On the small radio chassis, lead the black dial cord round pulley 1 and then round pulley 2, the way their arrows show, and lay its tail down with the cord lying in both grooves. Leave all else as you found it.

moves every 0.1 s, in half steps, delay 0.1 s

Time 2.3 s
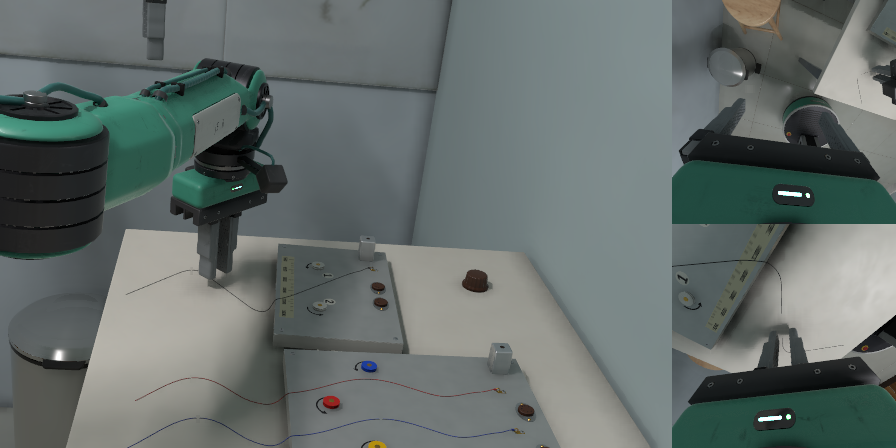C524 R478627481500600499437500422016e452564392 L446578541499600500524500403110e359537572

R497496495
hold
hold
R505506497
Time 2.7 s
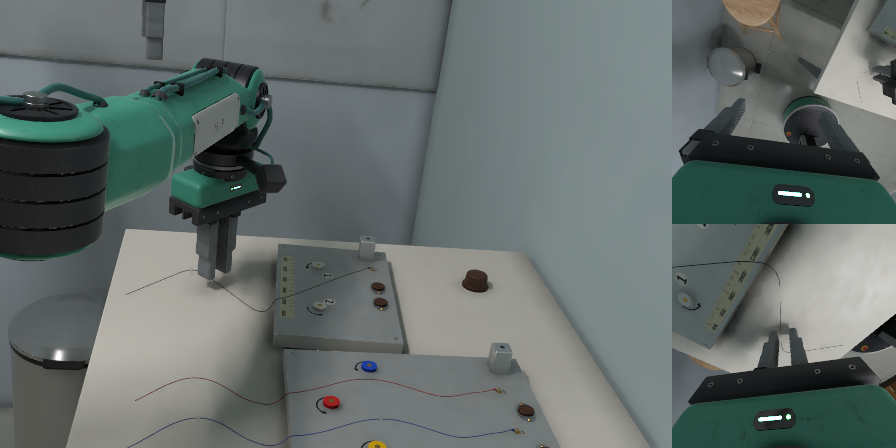C524 R478627480500600499437500422016e452563392 L445577541499600500524500403110e359537572

R510516498
R507518498
R501514498
hold
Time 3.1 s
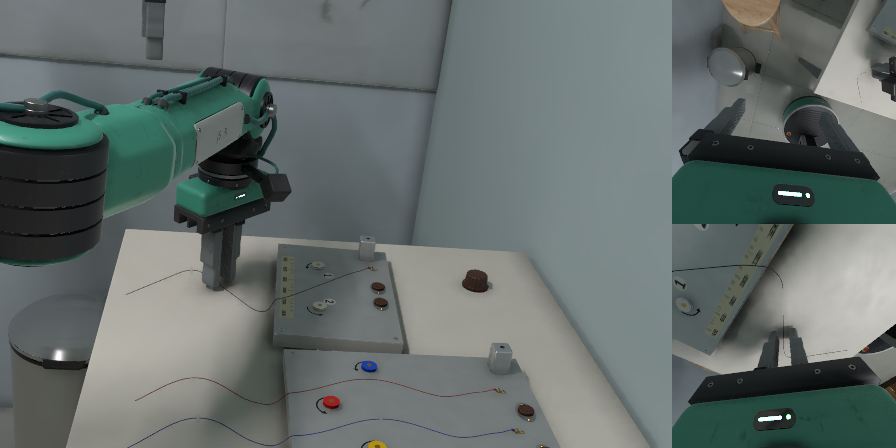C524 R480630480500600499437499422016e452565392 L445577541499600500524500403110e359537572

hold
hold
R498500496
R498500496502500501497
hold
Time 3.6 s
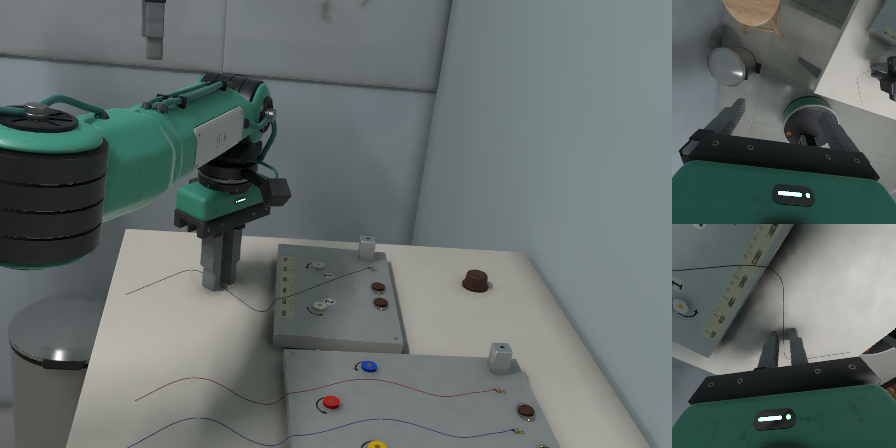C524 R480631480500600499437500422016e452566392 L445577541499600500524500403110e359537572

R500500497500500500497
hold
R498500499500500500497
hold
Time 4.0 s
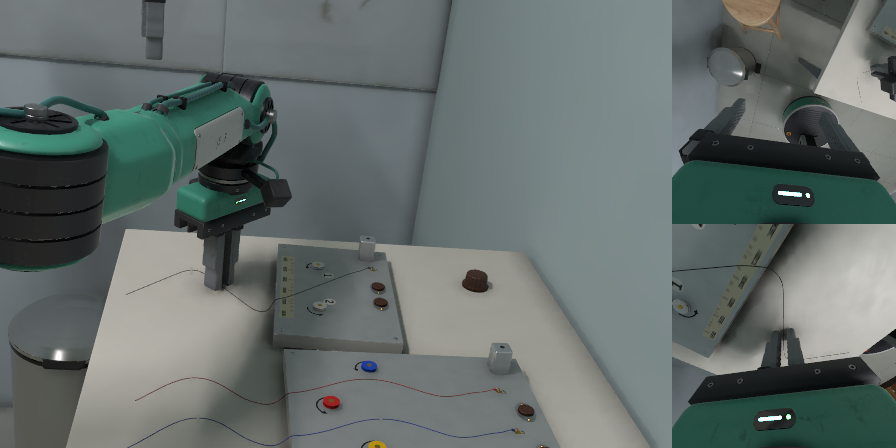C524 R480631480500600500438500422010e452566392 L445577541499600500524500403110e359537572

R497498497500500500497
R498490493500494500500
R498476490500486500500
R496456486501476498500
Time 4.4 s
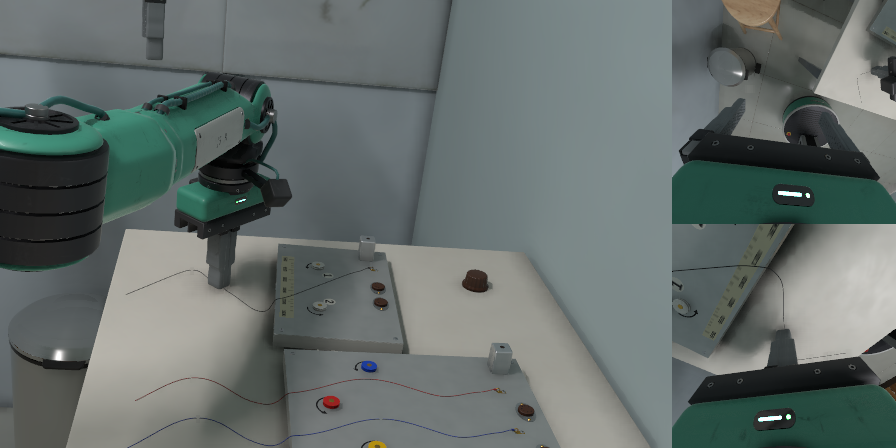C524 R480631480500600500438500422000e452566392 L445577541499600500524500403110e359537571

R492444482501470498500e509468484
R489442480500468500500e507466482
R483444480500466500500e507470480
R480446480500466500500e507474480
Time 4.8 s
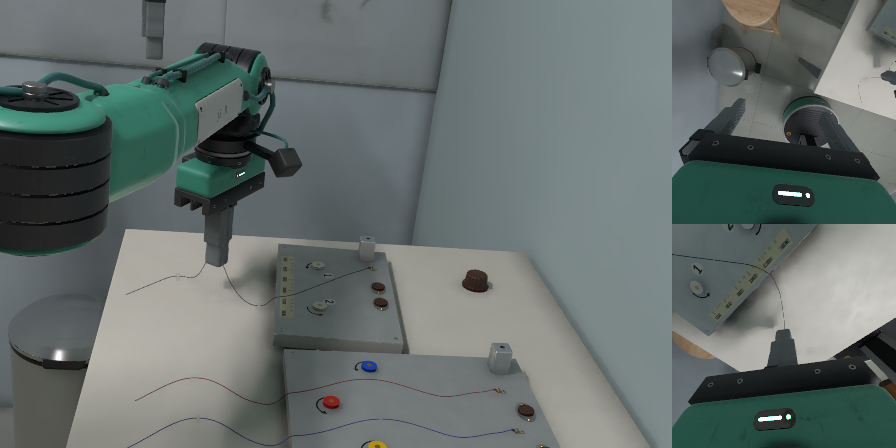C524 R479620477500600500455500410000e454560387 L445577541499600500524500403110e359536572

R479446479499466502500e506478481
R477444480499468502500e503474481
R477452480500468500500e503476484 Le504502498
R482466484500466500500
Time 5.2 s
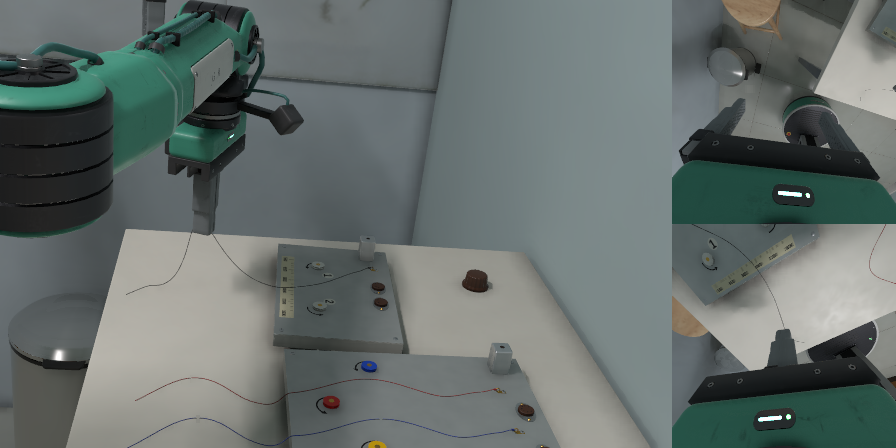C524 R474609474500600500478500402000e455554382 L445577541499600500524500403110e359537572

R489474491500468500500 L500494497
R494490495500480500500
R497494497
hold
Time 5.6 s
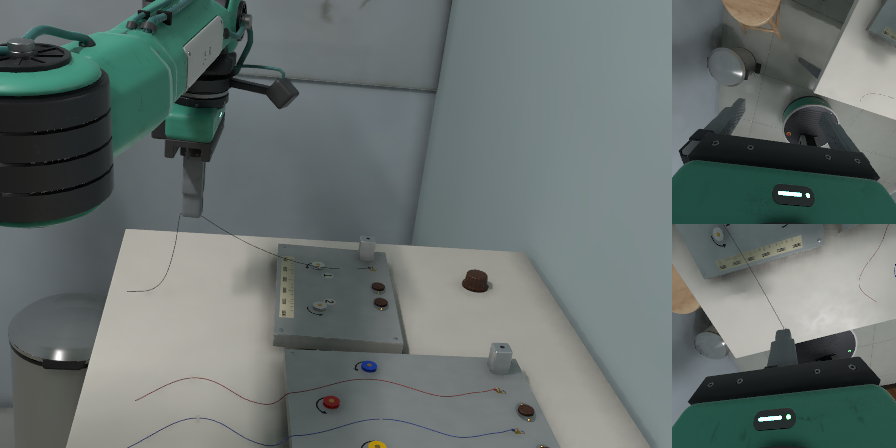C524 R472604472501600500499500400000e456551380 L445577541499600500524500403110e359537572

hold
hold
hold
hold
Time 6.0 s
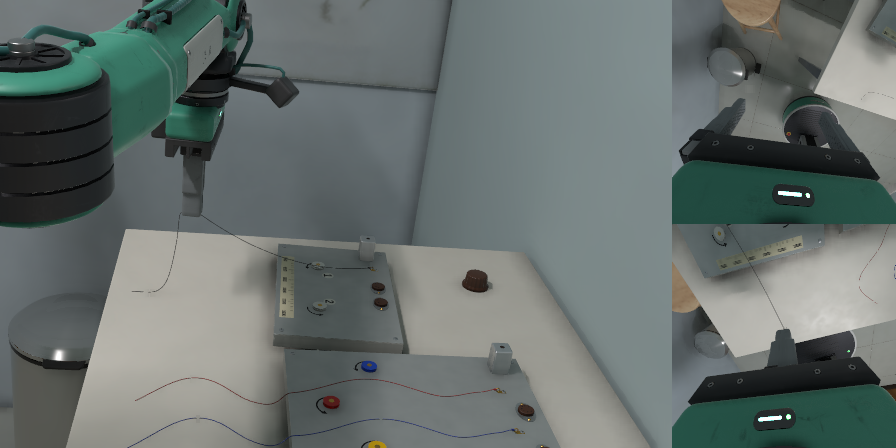C524 R472604472500600500499500400000e456551380 L445577541499600500524500403110e359537571

hold
hold
hold
R483498523500496500500
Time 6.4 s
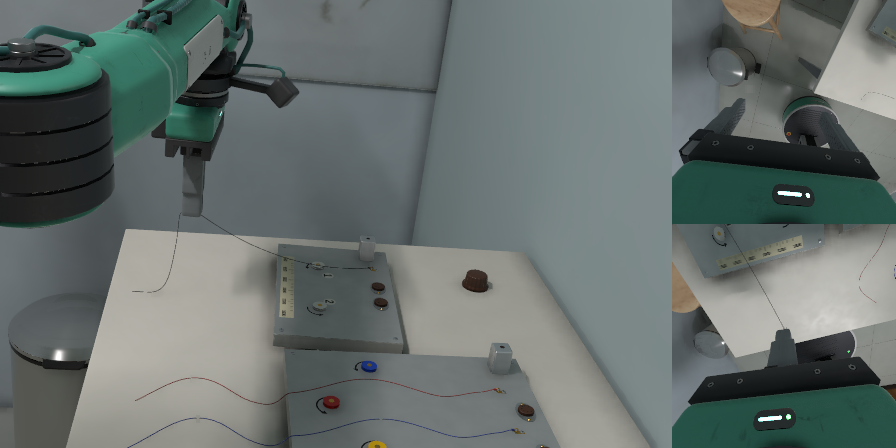C524 R472604472500600500499500400000e456551380 L445577541499600500524500403110e359537571

R471500549500492500500
R470500566
R480502567500498500500
R480520567e472510573
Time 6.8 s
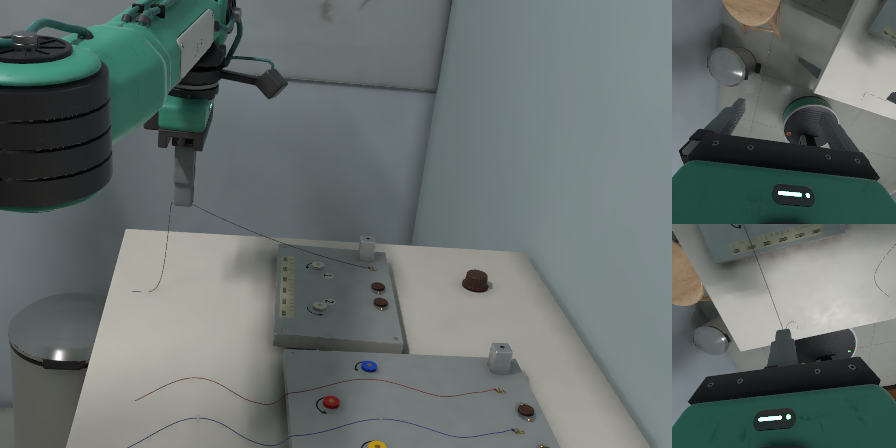C524 R468604480500600500503500400000e453552388 L445577541499600500524500403110e359537572

R478542565e469520573 Le507500498
R479562558e470530566
R484570547
R490564531501498498500
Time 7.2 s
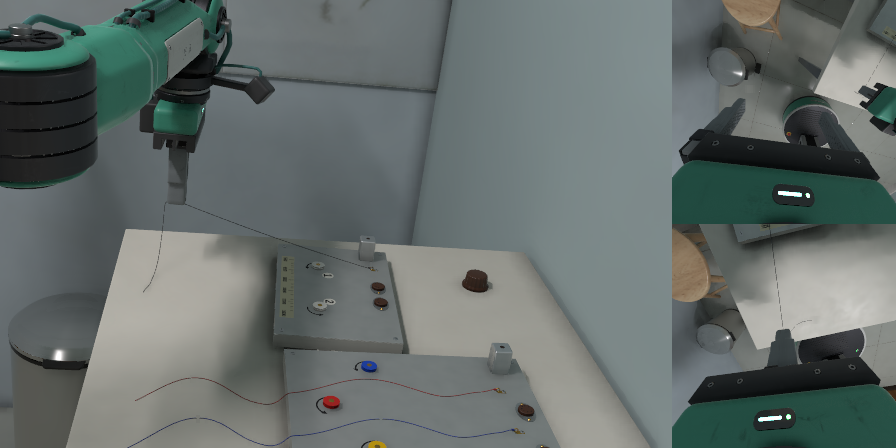C524 R464613494500600499503499400000e447555403 L445578541499600500524500403110e359537571

R491558513501494498500
R493536489503490500500
R496518468503484500500
R497506448500480500500
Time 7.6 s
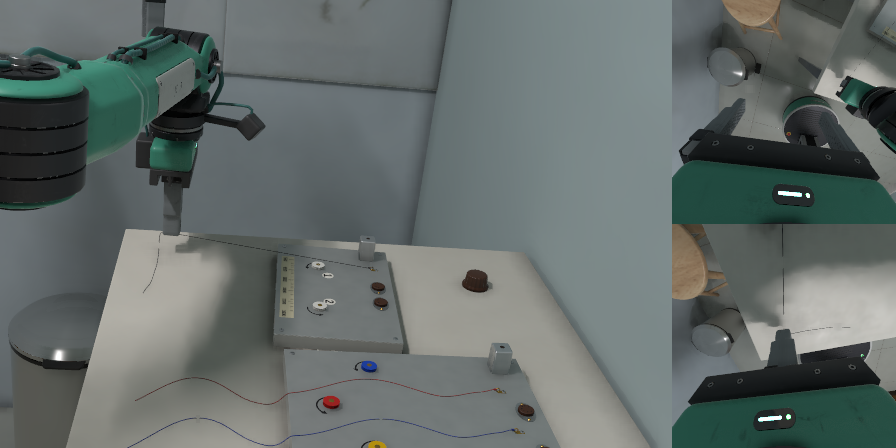C524 R462624498500600500507500400000e445562407 L445577541499600500524500403110e359536571

R498498441500476500500
R502480449500474500500
R504464459500472500500e517476465
R505468457499468502500
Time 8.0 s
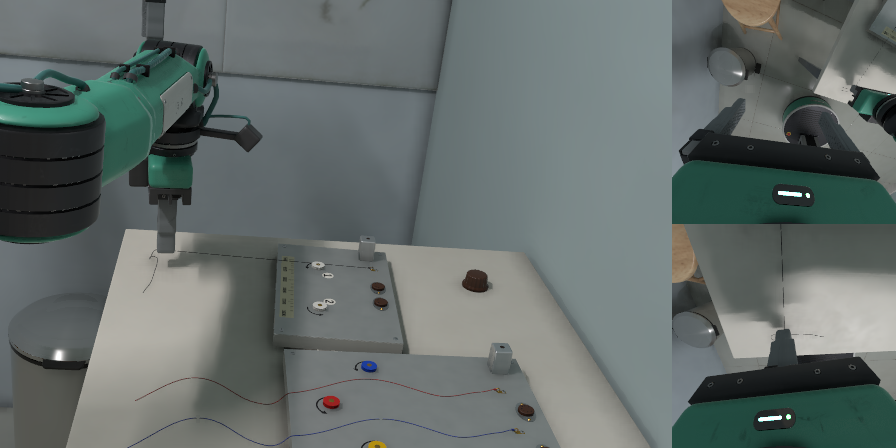C524 R463624488500600500523500403000e451562395 L445577541499600500524500403110e359536572

R511484444499464502500
R523496427499462504500
R532500417498460506500
R542504415496460507500e515504436
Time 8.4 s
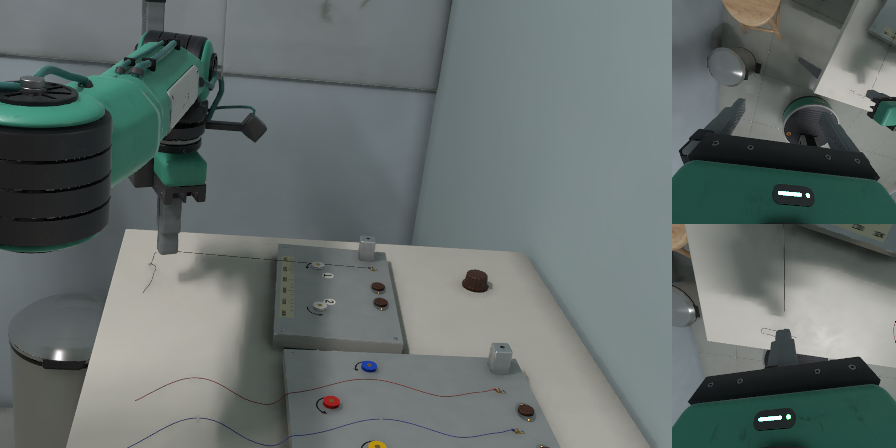C524 R465620477499600500547500412000e455560384 L445577541499600500524500403110e359537571

R549506418495460506500e512500447
R557508425493460505500e507502456
R563508433493460505500e505502470
R572504441493462505500
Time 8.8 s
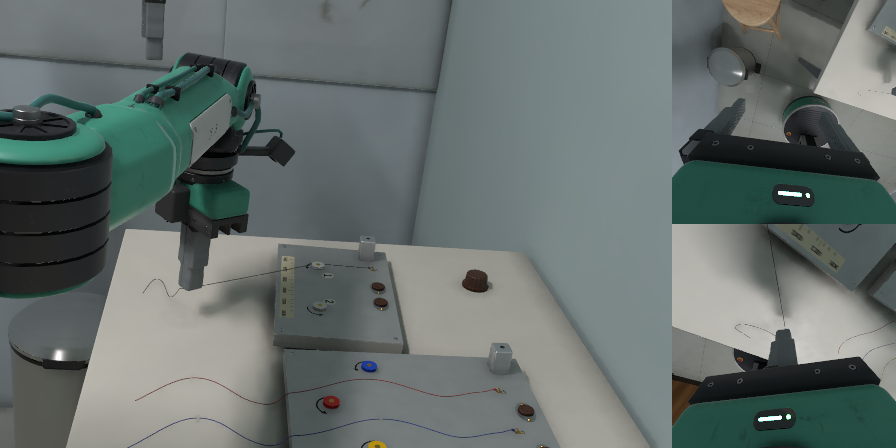C524 R474622462496600496568500427000e457560372 L445577541499600500524500403110e359536572

R577508447493462505500
R582504457495460503500
R582508465493460502500
R575508477493460502500
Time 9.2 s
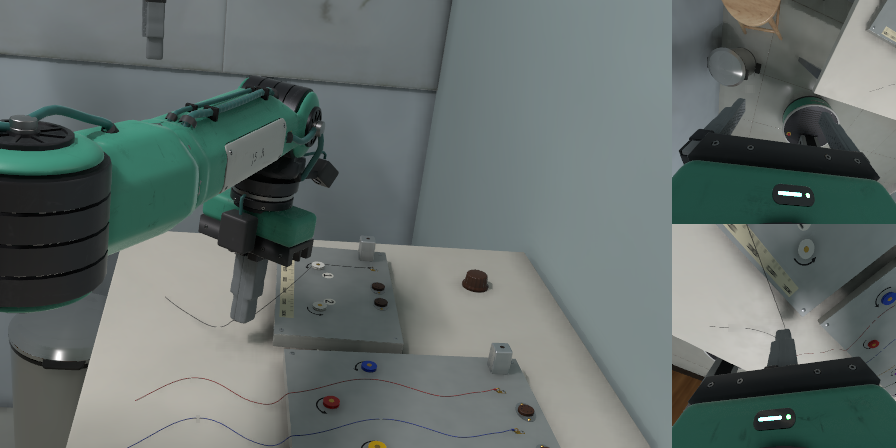C524 R491623449494599490588501452000e458560369 L445577541499600500524500403110e359537571

R566508485493460502500
R559504490494460500500e490498552
R551498496497460497500
R536480502500460497500
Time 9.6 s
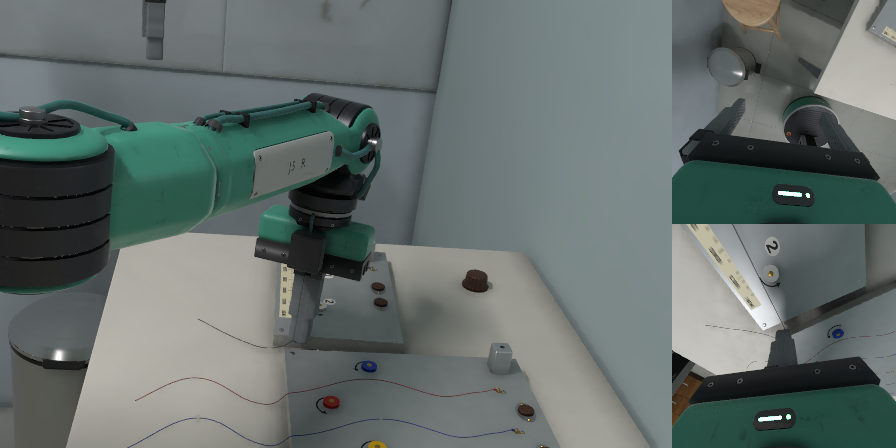C524 R506625445495598483598501479000e456561377 L445577541499600500524500403110e359537572

R523468504501460498500
R526472509501460498500
R534488513500460497500
R533498517504460493500
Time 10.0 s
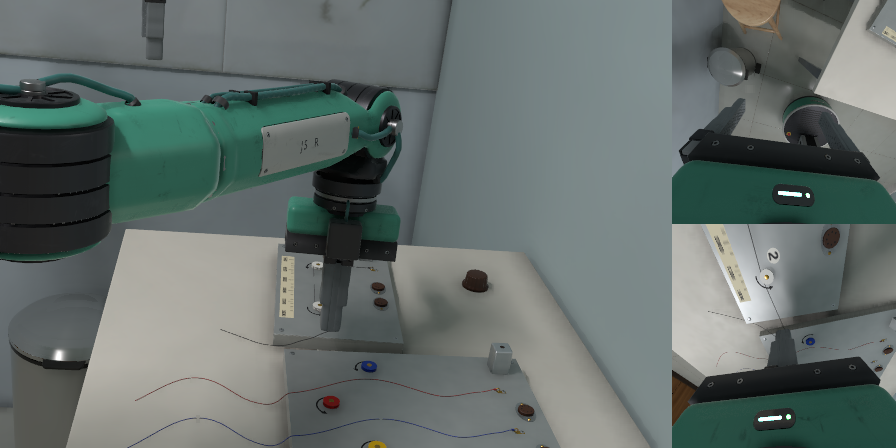C524 R512621446500599483600501504000e455558382 L445577541499600500524500403110e359536572

R530500518506462490500
R529502522507462485500
R529502528507462485500
R525502535507462485500
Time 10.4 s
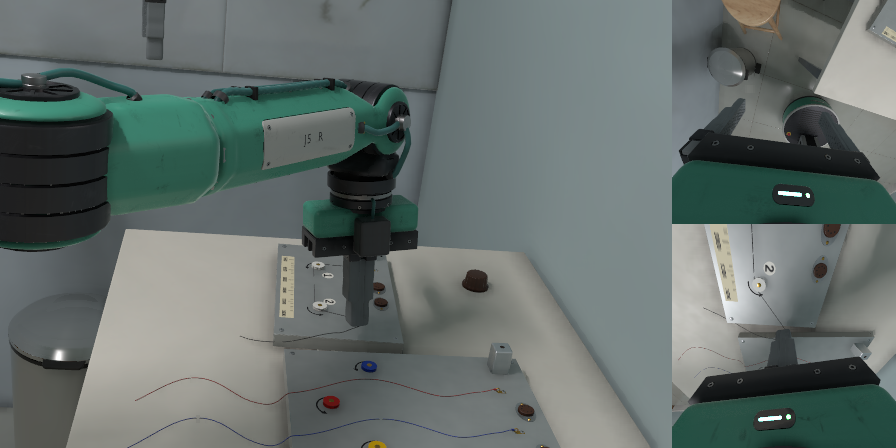C524 R520621451511599487594494535000e454559386 L445577541499600500524500403110e359536572

R521502539505462485500e489500528
R515504541502462489500
R507502541498460493500
R501504535497460495500
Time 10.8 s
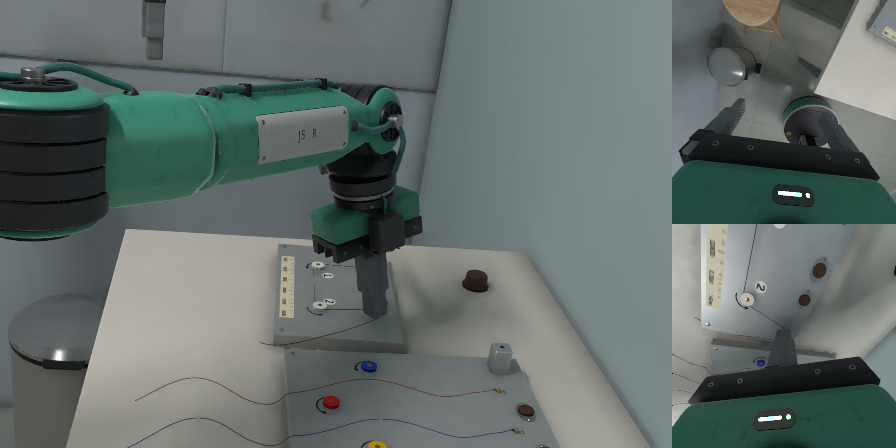C524 R525622459522597495579485559000e453559391 L445577541499600500524500403110e359537572

R498504527497464495500
R498502511497478497500
R497498503498492499500
hold
